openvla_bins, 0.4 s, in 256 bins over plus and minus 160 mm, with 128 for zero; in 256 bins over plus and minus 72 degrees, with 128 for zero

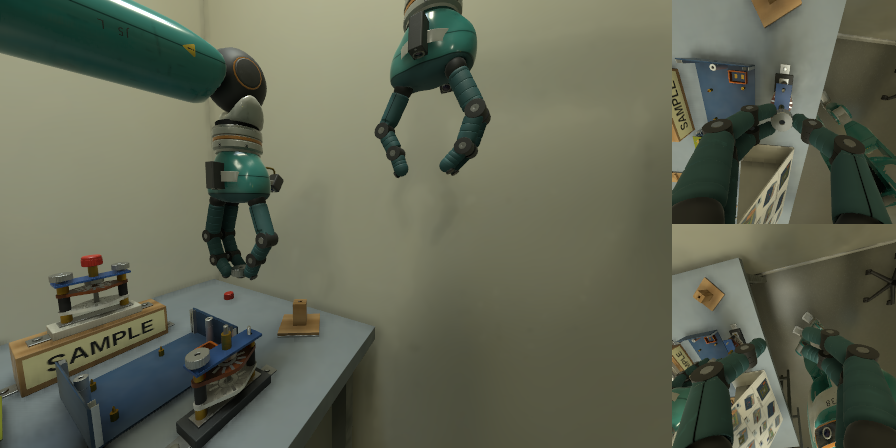R 104 -73 263, -1 99 10, 77 7 -63, 39, tips 0 -29 146, 12 28 146, -12 28 147. L -128 56 306, -1 99 10, 89 6 -45, 16, tips 0 17 145, 12 -16 146, -12 -16 146. Base. Camera 277, 0 -99 -11

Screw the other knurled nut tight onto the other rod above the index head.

128 128 128 128 128 128 80 128 128 128 128 128 128 128 128 128 128 175 133 127 133 128 3 128 128 128 128 128 128 128 128 128 128 128 128
